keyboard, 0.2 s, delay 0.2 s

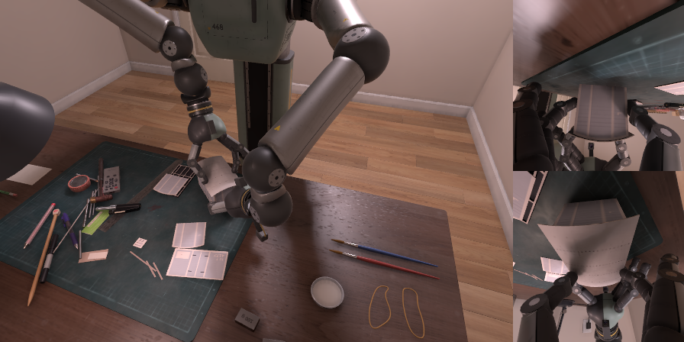R -102 490 565, 24 87 -44, 88 0 48, 63, tips 0 -41 145, 23 93 137, 0 40 147, -23 88 140. L -74 539 523, -40 61 68, -86 0 -51, 68, tips 0 49 145, 23 -87 140, 0 -37 147, -23 -87 140. Camera 575, -1 65 76, 100 2 0

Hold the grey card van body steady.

R> f1 z41 thumb 0 -2 0 middle 0 1 0 ring 0 1 -1 L> x15
